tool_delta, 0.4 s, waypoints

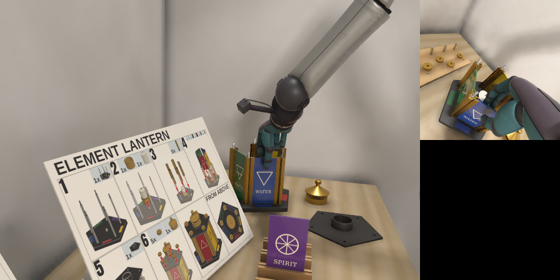R 154 320 987, -2 100 7, -10 -7 99, 17, tips 15 31 124, 24 63 126, 6 63 125, -10 40 66, -21 39 59. Base. Camera 1255, 1 26 97, 100 -3 0

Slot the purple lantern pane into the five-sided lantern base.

R504468446500494506501t500500500m500500500r500500500l500500500
